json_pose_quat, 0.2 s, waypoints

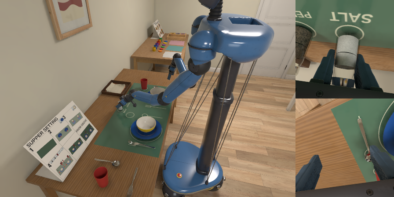R 302 -531 901, 22 -11 -97, 22 97 -6, 92. L 683 -47 808, 68 -13 -72, 18 98 0, 38. Base. Camera 126 1085 1719, 21 -80 -56, -97 -25 -1
{"right": {"position": [0.302, -0.531, 0.901], "rotation": [0.115, 0.105, 0.987, -0.041], "gripper": 0.092}, "left": {"position": [0.683, -0.047, 0.808], "rotation": [0.372, 0.083, 0.924, -0.035], "gripper": 0.038}, "base": [0.000, 0.000, 0.000]}

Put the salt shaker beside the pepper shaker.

{"right": {"position": [0.301, -0.532, 0.901], "rotation": [0.114, 0.103, 0.987, -0.041]}, "left": {"position": [0.683, -0.046, 0.809], "gripper": 0.034}, "base": [0.001, 0.000, 0.001]}
